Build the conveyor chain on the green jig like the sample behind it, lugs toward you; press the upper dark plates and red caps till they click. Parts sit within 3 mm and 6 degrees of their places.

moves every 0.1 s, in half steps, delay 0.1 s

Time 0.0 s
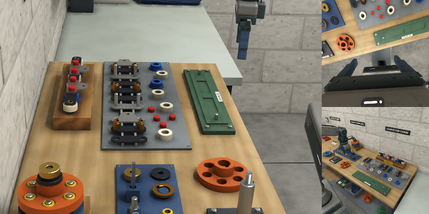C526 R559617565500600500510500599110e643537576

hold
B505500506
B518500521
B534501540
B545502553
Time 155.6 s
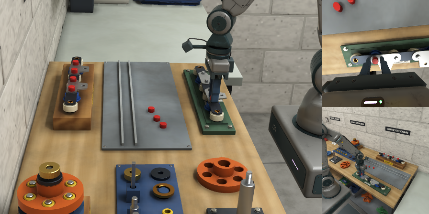C526 R548665595500600500492500600027e602539580

R495472495500498500500
R475474481500494500500
R451486466500490498508
R422502449500484498500
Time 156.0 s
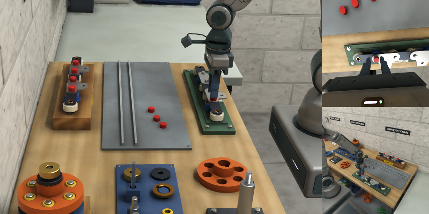C526 R546661593499600500490500599027e605538579

R407518436500480500500
R399528429500480500500
R401532431500480500500
R418534441500482502500
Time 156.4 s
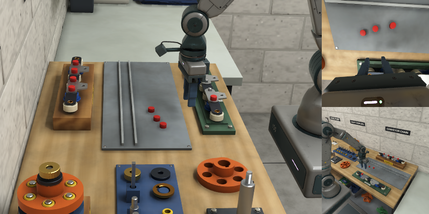C526 R528663580501600500477500597035e589543577

R438530455500486502500
R461518474
R481508488498496500500
R495502497
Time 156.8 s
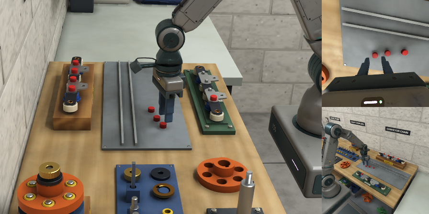C526 R514669570501600500467500594035e575549574

hold
hold
hold
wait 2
R500510500
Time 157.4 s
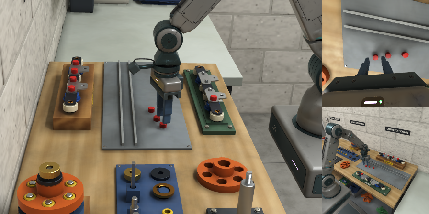C526 R513670569500600500466501594035e575549575

R498518500
R498522500
R500520500
R502516501
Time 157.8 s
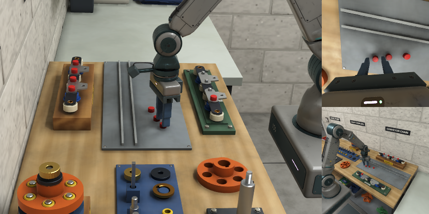C526 R513673569500600499466501594035e573551575

R500510500
hold
R500500500
R500500500500500500465
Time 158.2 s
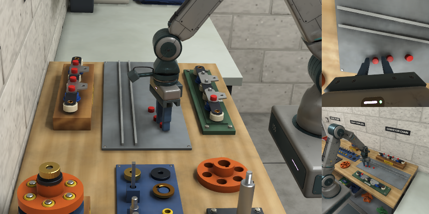C526 R513675569500600500466501594035e571552575

hold
hold
hold
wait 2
R500488502
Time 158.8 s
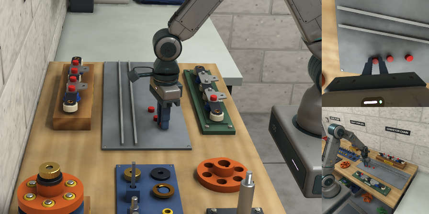C526 R513675569500600500466501594018e571552575

R504478507
R518470523500504502500
R533468542500508500500
R550468564500512500500
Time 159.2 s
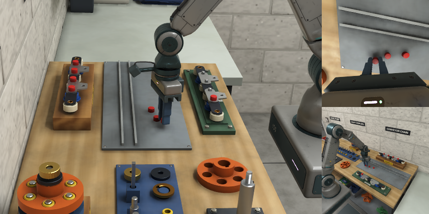C526 R514671571500600500467500595018e575549575

R562472580500516500500
R568474587500516500500
R568476589501516498500
R566480589501516498500
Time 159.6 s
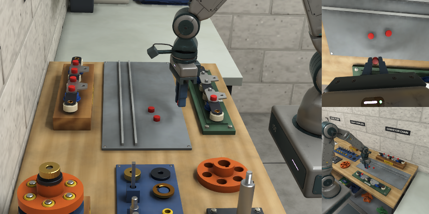C526 R526665588499600499477500597018e587544580

R564482586500516500500
R554486571500514500500
R542490554502510500500
R524494533501506498500
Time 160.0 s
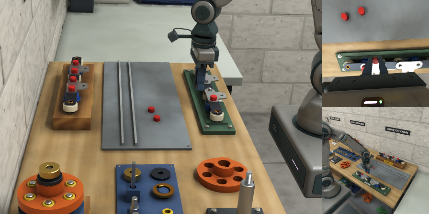C526 R540661606499600499489501599018e597540583

R512498516
R503500505
R500500502500500500500
R500500500
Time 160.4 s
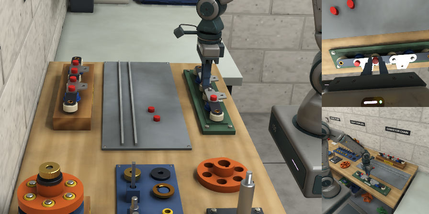C526 R543660610500600500492500600018e599540584

hold
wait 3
R506502501
R512504499
R516506500
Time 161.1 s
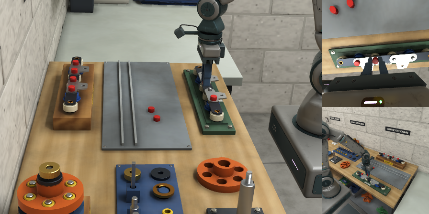C526 R544661610500600500492500600018e599540584

R515506501
R511506502
R506506501
R502510500
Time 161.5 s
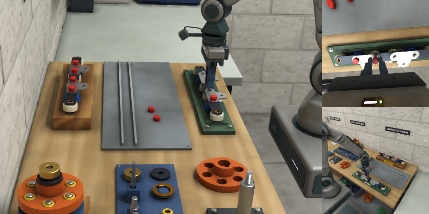C526 R547662610500600500492500600018e600540584

R500512500
R500514500
R500514500
R500514500
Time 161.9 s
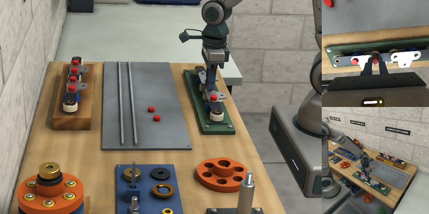C526 R547664610500600500492500600018e599540584

hold
hold
R500512500
R500516500
R500520498
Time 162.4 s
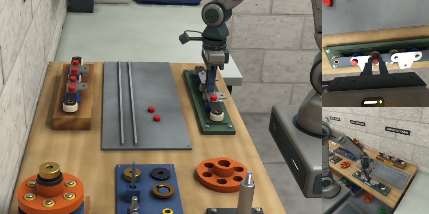C526 R547665610500600500492500600018e598540585

R500522498
R500520498
R500518498
R500512498
R500504498
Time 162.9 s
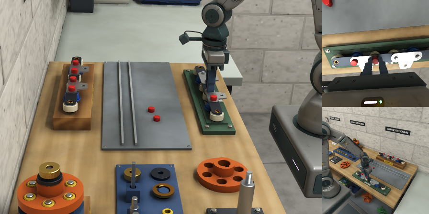C526 R547665611500600500492500600018e598540585

hold
R500502498
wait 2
R500502498500500500510
R500502498500500500509
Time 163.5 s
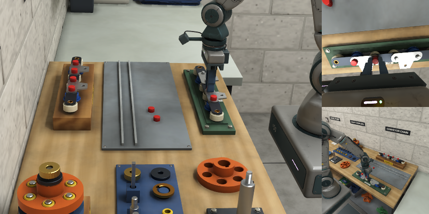C526 R547665611500600500492500600018e598540585

hold
hold
hold
hold
R498486500
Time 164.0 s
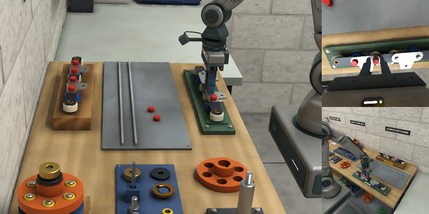C526 R547665610500600500492500600027e598540585

R493470497
R479470482
R459480467500500500508
R437494451
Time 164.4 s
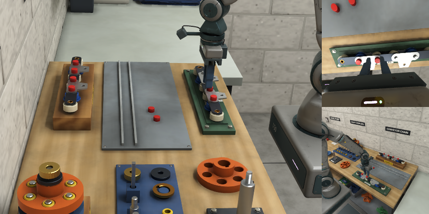C526 R544660608500600500492500600028e601540583

R422506438
R414518434
R414526432
R416530432
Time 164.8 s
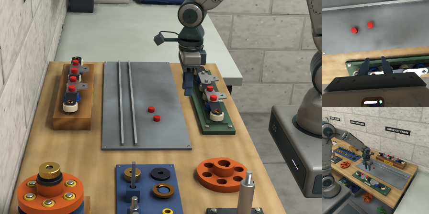C526 R527662594501600500492500600035e591542582

R419530435
R431528444
R447524459
R467514475
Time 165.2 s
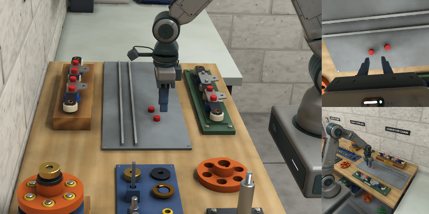C526 R511668581501600500492500600035e576549578

R485506489
R497502497
hold
hold
hold
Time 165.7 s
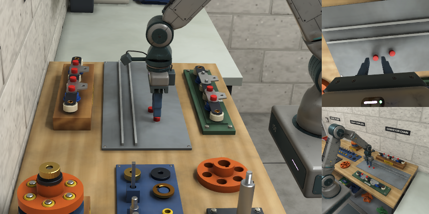C526 R508670579500600500492500600035e572551577

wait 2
R500508502
R502516501
R502522501
R500522500
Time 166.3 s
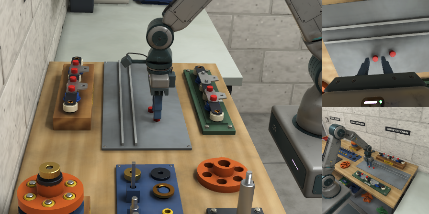C526 R508672579500600500492500600035e571552577

R500516500
R500510500
hold
hold
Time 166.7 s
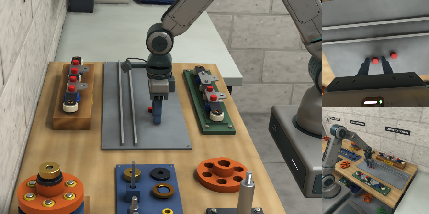C526 R508675579500600500492500600035e569553577

R500500500500500500465
hold
hold
hold
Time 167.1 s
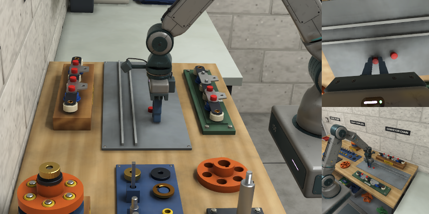C526 R508675579500600500492500600018e569553577

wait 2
R502488501
R506476507
R519470526
R534470549
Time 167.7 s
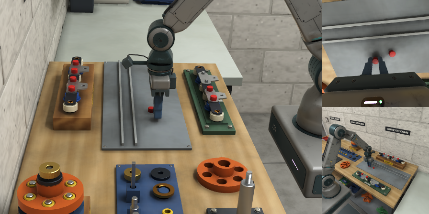C526 R509672580500600500492500600018e571552577

R554468573
R569470592
R574472602
R574476602
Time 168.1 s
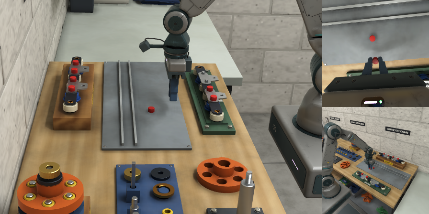C526 R521665597500600500492500600018e581546583

R573480600
R572484596
R561486582
R546490563
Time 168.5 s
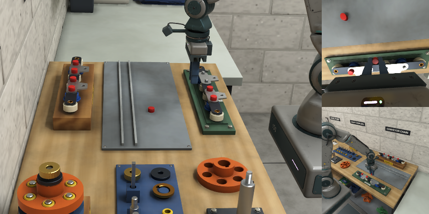C526 R536661619500600500492500600018e592543588

R528494539
R512498518
R504500507
R500500502
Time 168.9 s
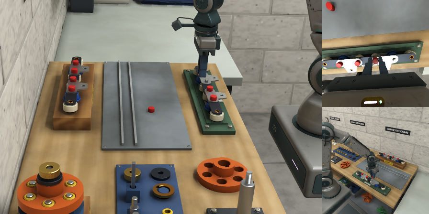C526 R542660626500600500492500600018e595542590

hold
hold
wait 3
R506502501
R512504499
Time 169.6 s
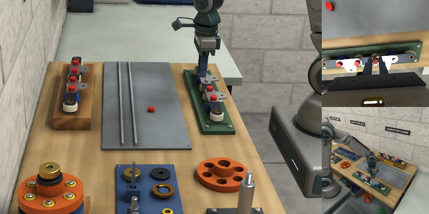C526 R542660626500600500492500600018e595542590

R515506501
R515506501
R510506500
R506506501
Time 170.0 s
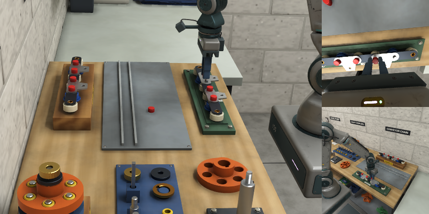C526 R545662626500600500492500600018e596542590

R502510500
R500514500
R500514500
R500514500
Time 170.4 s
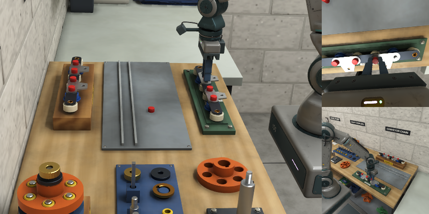C526 R545663626500600500492500600018e595542591

hold
R500504500
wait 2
R500510498
R500516498
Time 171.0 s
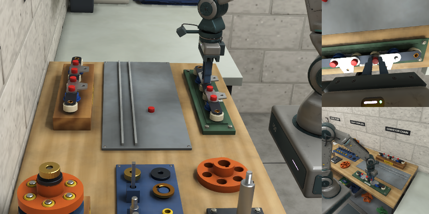C526 R545665626500600500492500600018e594542591

R500520500
R500522500
hold
R500520498
R500514498
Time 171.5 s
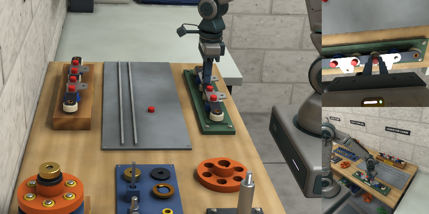C526 R545665626500600500492500600018e594542592

R500506498
hold
R500504498
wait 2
R500504500500500500510
R500504500500500500509
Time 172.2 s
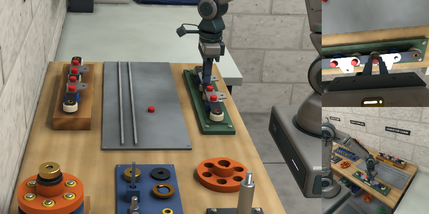C526 R545665626500600500492500600018e594542591

hold
hold
hold
hold
R498484499
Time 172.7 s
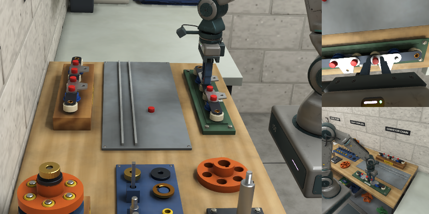C526 R545666626500600500492500600027e594543592

R493470496
R477468481
R457478465500500500508
R434494448
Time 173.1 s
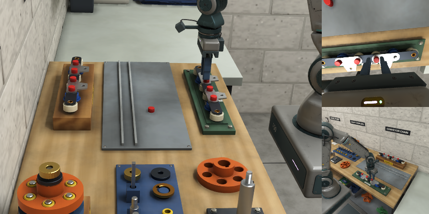C526 R543661624500600500492500600027e596542589

R418506433
R409518427
R407526428
R409530427
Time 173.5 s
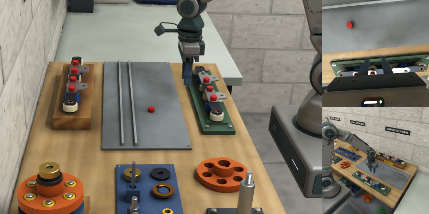C526 R527661611500600500492500600035e588544587

R413530430
R428528441
R444524456
R467516473
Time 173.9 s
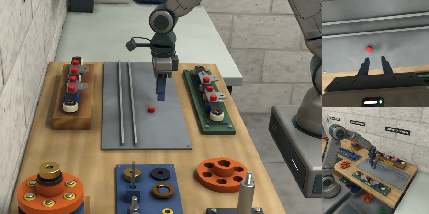C526 R509667596501600500492500600035e573551584

R485508487
R495502495
hold
hold
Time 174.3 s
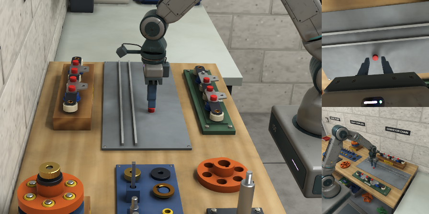C526 R504670592500600500492500600035e569553582

hold
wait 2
R500508502
R502516501
R502522500
